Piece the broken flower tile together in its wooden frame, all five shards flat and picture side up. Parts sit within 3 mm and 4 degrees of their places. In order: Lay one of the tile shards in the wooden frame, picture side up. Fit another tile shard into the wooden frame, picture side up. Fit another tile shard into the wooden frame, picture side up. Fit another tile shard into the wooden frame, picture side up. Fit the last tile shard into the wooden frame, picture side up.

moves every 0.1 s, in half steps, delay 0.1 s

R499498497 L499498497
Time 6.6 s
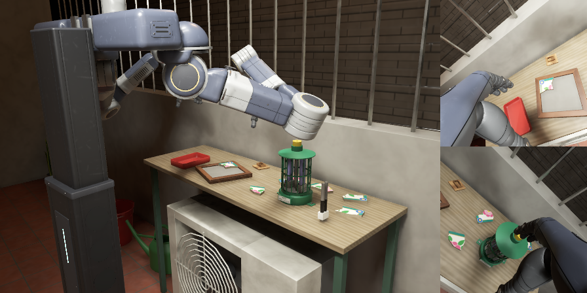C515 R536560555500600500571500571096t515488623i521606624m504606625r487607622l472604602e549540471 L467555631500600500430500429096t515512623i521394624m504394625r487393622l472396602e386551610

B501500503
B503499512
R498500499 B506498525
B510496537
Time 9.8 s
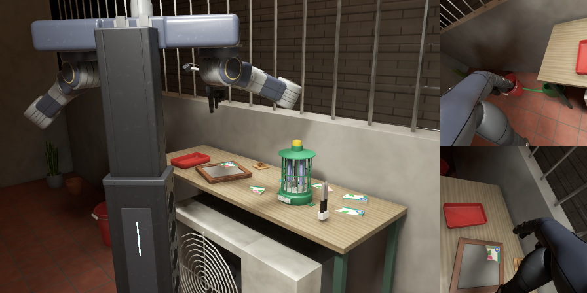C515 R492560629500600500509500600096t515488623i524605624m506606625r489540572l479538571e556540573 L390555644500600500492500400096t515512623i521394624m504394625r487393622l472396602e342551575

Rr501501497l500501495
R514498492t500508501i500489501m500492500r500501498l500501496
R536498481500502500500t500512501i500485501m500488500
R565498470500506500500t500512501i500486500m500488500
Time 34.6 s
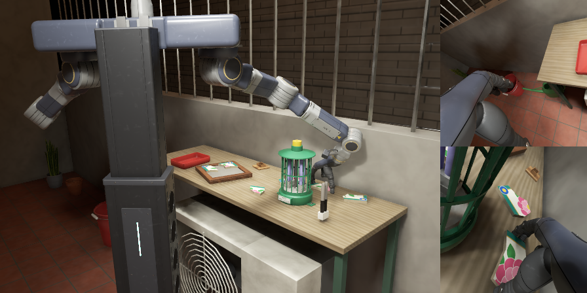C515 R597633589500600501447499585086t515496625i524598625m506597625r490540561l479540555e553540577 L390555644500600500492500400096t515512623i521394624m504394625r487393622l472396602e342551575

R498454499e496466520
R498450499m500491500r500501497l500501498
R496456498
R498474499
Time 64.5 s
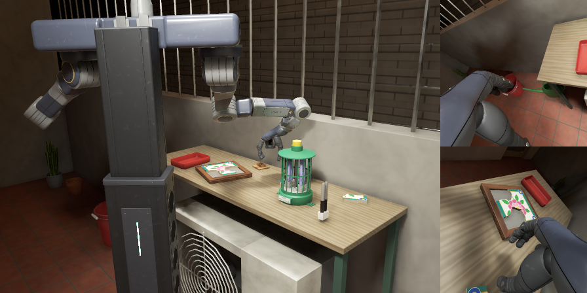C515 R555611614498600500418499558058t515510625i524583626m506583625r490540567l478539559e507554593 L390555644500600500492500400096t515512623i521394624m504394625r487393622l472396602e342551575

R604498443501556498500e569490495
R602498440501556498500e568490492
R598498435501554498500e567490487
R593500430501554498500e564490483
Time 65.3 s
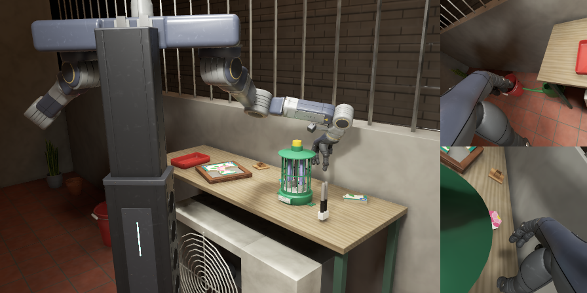C515 R596611587499600501485499599059t515510625i524583626m506583625r490540566l478539559e533550587 L390555644500600500492500400096t515512623i521394624m504394625r487393622l472396602e342551575

R582510417501552498500e553494466
R579524420501550498500e550500459
R565546433499544497500e538508460
R546570450498532499500e525518459
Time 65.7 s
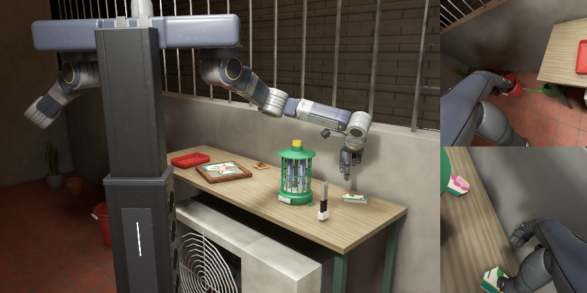C515 R614615569500600502524498597059t515510625i524583626m506583625r490540566l478539559e546549578 L390555644500600500492500400096t515512623i521394624m504394625r487393622l472396602e342551575

R524570470498518499500e514524467
R507550488
R498526499
R497508501
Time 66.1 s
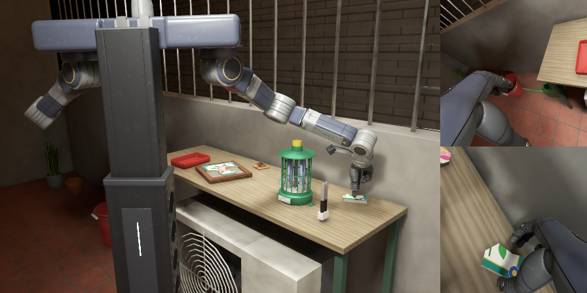C515 R619628564500600501536499593059t515510625i524583626m506583625r490540566l478539559e550553570 L390555644500600500492500400096t515512623i521394624m504394625r487393622l472396602e342551576

R498500499501500498500
R498498499
hold
hold
hold
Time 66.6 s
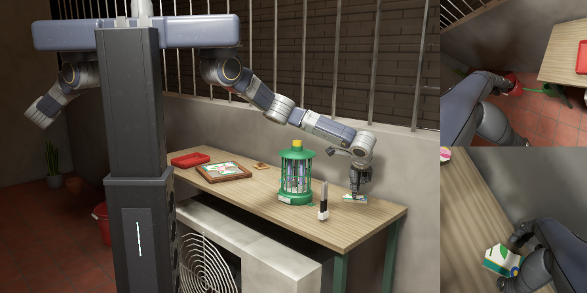C515 R619628564501600501536498593059t515510625i524583626m506583625r490540566l478539559e550553570 L390555644500600500492500400096t515512623i521394624m504394625r487393622l472396602e342551575

R498496499
hold
R498498499
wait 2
R499506497
R500514496
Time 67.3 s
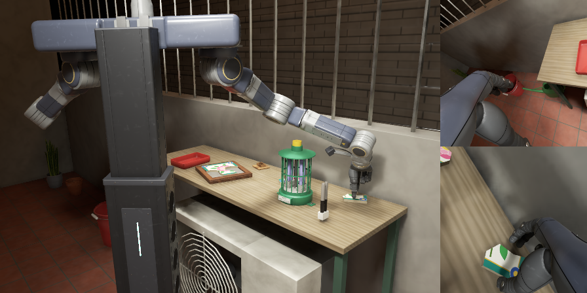C515 R619628564501600501536498593059t515510625i524583626m506583625r490540566l478539559e550553571 L390555644500600500492500400096t515512623i521394624m504394625r487393622l472396602e342551575

R500518496t500505500i500498500m500498500
R499520497t500503500i500497500m500497500
R498518499t500503500i500498500m500498500
R498512499t500508499i500495499m500495499r500500498l500500498
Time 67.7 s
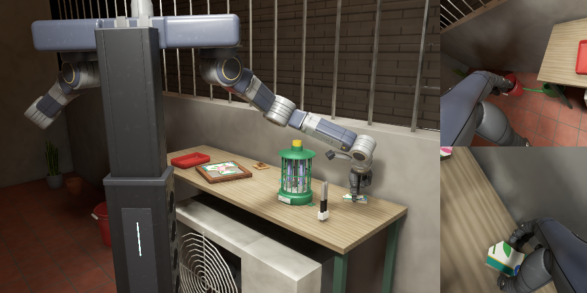C515 R619632563500600501536499593054t515512625i524582626m506582625r490540566l478539559e550555569 L390555644500600500492500400096t515512623i521394624m504394625r487393622l472396602e342551575

Rt500502500i500499500m500499500r499500500l501500500
R498502499t499500500r500500501
Rt500502500i500496500m500497500l500500501
Rt500504500i500495500m500495500
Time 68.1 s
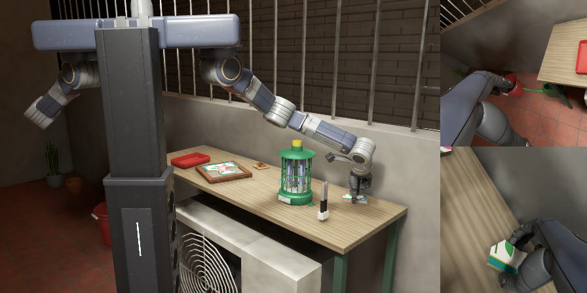C515 R619634563501600501536498593049t515516624i524580625m506579625r490540565l479539559e550555568 L390555644500600500492500400096t515512623i521394624m504394625r487393622l472396602e342551576

Ri500495500
Rt500505500i499500500m500496500
Rt500501500i500499500m501500500
Rt500507499i500497499m500498499r500500499
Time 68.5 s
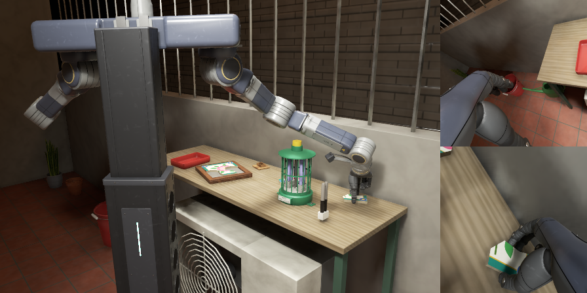C515 R619634563501600501536499593045t515516624i524576625m506575625r490540566l478539559e550556568 L390555644500600500492500400096t515512623i521394624m504394625r487393622l472396602e342551576

Rt501512498i500493499m500496499r500500497l501500497
Rt501515498i499492499m500494499
Rm500494499r500500497l501501497
R498496499t501515497m500493498r500500497l501501497
